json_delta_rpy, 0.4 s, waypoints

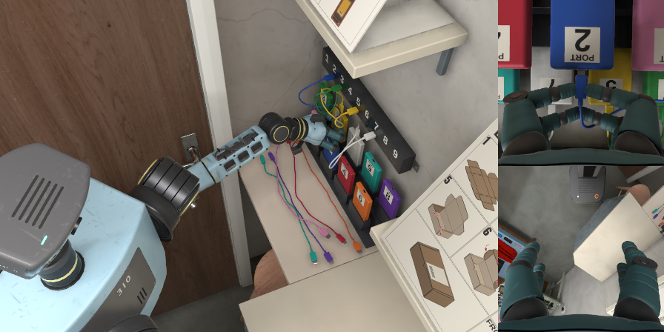R 330 -82 565, 0 0 -100, 0 100 0, 112, tips 19 -66 131, 19 66 131, -19 66 131, -19 -66 131. L 226 761 179, 59 68 -44, -76 65 -1, 6, tips 19 11 107, 19 -11 108, -19 -6 108, -19 4 107. Base. Camera 502 -124 1240, -34 50 -80, 87 49 -6

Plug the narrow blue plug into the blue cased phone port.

{"right": {"position": {"x": 0.0, "y": -1.0, "z": 0.0}}, "left": {"position": {"x": 0.5, "y": 1.6, "z": -11.5}, "rotation": {"roll": -0.1, "pitch": 0.0, "yaw": 0.0}, "grip": 0.00, "thumb": {"thumb_x": 0.0, "thumb_y": -11.7, "thumb_z": -9.4}, "index": {"index_x": 0.0, "index_y": 17.5, "index_z": -15.7}, "middle": {"middle_x": 0.0, "middle_y": 15.4, "middle_z": -14.7}, "ring": {"ring_x": 0.0, "ring_y": -14.5, "ring_z": -14.1}}, "base": {"forward": 0.1, "left": 0.1, "turn_left": 0.0}}
